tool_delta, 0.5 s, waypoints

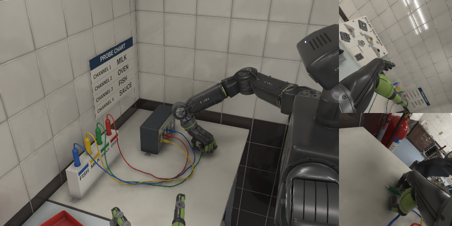R 151 801 1112, 0 100 0, 95 0 -30, 14, tips 17 27 106, 17 67 107, 6 44 74, -10 40 66, -21 39 60. L -34 419 413, -24 -13 96, 97 -11 22, 96, tips 15 12 123, 21 -106 124, 4 -106 125, -13 -107 122, -28 -104 102. Base. Camera 797, 0 48 88, 100 -1 0

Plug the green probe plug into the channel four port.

R500501503500500500491t500506500i501492501m500500500r500500500l501500500 L500500500500500500500 B500500500
